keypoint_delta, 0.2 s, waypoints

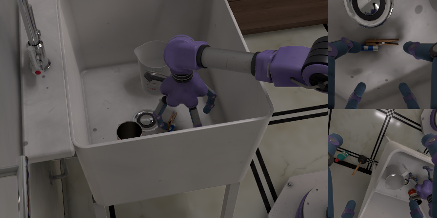R 102 840 1245, 0 100 0, -19 0 -98, 195, tips 0 -110 179, 109 0 179, 0 109 179, -109 0 179. L 73 1183 898, 9 100 -3, -38 6 92, 118, tips 0 69 179, 69 0 179, 0 -69 179, -69 0 179. Camera 1233, 0 79 62, 100 -1 0

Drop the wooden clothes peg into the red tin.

R500500500 L501504499496501505500501497t500500500i500500500m500500500r500500500
